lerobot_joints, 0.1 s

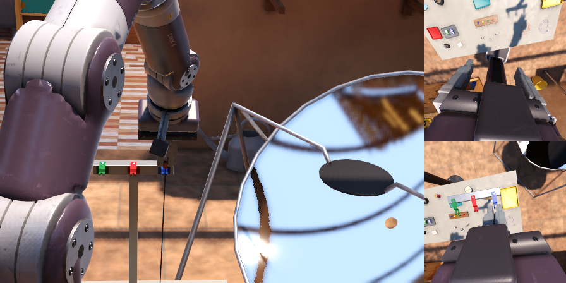R joints -2 36 9 94 29 19 -45, 585 -138 1217, 40 17 -90, 37 -93 -1, 7. L joints -19 5 5 125 0 45 19, 337 96 1307, 0 0 -100, 0 -100 0, 94. Torso joints 965. Camera -380 -477 1739, 87 23 -43, 28 -96 6
{"right_j1.pos": -1.8, "right_j2.pos": 36.4, "right_j3.pos": 9.3, "right_j4.pos": 93.6, "right_j5.pos": 28.7, "right_j6.pos": 18.6, "right_j7.pos": -45.5, "right_grip.pos": 7, "left_j1.pos": -18.6, "left_j2.pos": 4.7, "left_j3.pos": 5.0, "left_j4.pos": 125.2, "left_j5.pos": 0.0, "left_j6.pos": 45.1, "left_j7.pos": 18.6, "left_grip.pos": 100, "t1.pos": 965.2}

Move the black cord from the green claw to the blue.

{"right_j1.pos": -2.2, "right_j2.pos": 37.9, "right_j3.pos": 9.2, "right_j4.pos": 92.3, "right_j5.pos": 28.4, "right_j6.pos": 18.5, "right_j7.pos": -44.9, "right_grip.pos": 0, "left_j1.pos": -18.5, "left_j2.pos": 4.7, "left_j3.pos": 5.0, "left_j4.pos": 125.2, "left_j5.pos": 0.0, "left_j6.pos": 45.1, "left_j7.pos": 18.5, "left_grip.pos": 100, "t1.pos": 965.1}
